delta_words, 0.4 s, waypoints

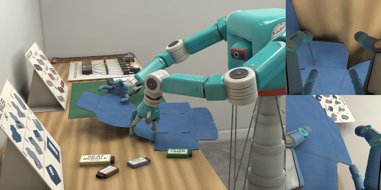R -154 477 1811, -40 -5 -92, -84 -38 39, 96, tips 0 -55 123, 54 0 123, 0 54 123, -55 0 123. L -24 539 1515, -28 92 28, -73 -2 -68, 93, tips 0 53 123, 53 0 123, 0 -53 123, -54 0 123. Base. Camera 1372, -1 26 97, 100 4 0

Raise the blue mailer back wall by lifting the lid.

R left 26 up 1 near 3 tipnear 1 cw 4 tipright 2t500500500i500500500m500500500r501500500 L right 11 down 2 away 7 ccw 3 close 1t500500500i505500500m500500500r500500500 B500500500
